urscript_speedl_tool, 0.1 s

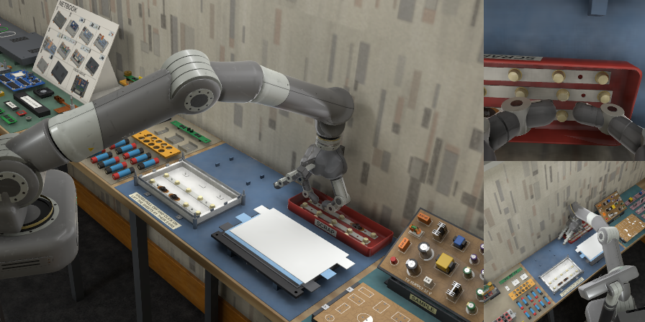R 232 865 1279, 0 100 0, -68 0 74, 16, tips 0 -20 158, 30 124 157, 0 19 160, -30 125 157. Base. Camera 899, 2 50 86, 100 -3 0

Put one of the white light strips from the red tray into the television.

speedl(in_tool([0.000, 0.000, 0.000, 0.00, 0.00, 0.00]), a=5)
rq_move(228)
set_thumb([0.000, 0.000, 0.000])
set_index([0.000, 0.000, 0.000])
set_middle([0.000, 0.000, 0.000])
set_ring([0.000, 0.000, 0.000])
set_base([0.000, 0.000, 0.00])
